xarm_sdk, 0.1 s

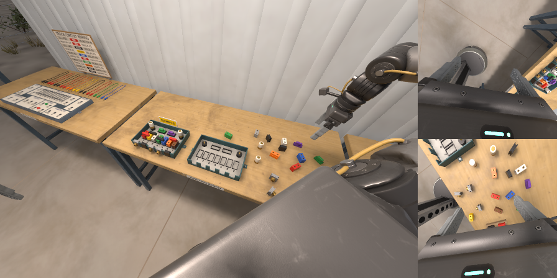R 289 -652 318, 15 13 -98, 44 -90 -5, 110. L 429 370 373, 0 0 -100, 84 -54 0, 110. Base. Head -28 49. Camera 118 -38 757, 58 -31 -75, -48 -88 0
right.set_servo_cartesian([289.4, -651.7, 318.0, -177.1, -11.2, 25.6])
right.set_gripper_position(850)
left.set_servo_cartesian([429.3, 370.1, 373.1, 180.0, 0.0, 57.3])
left.set_gripper_position(850)
base.move(0.0, 0.0, 0.0)
head.move(-28.5, 48.8)

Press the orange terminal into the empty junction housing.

right.set_servo_cartesian([290.9, -654.0, 256.7, -178.7, -12.6, 40.9])
left.set_servo_cartesian([429.7, 370.2, 373.0, 180.0, 0.0, 57.3])
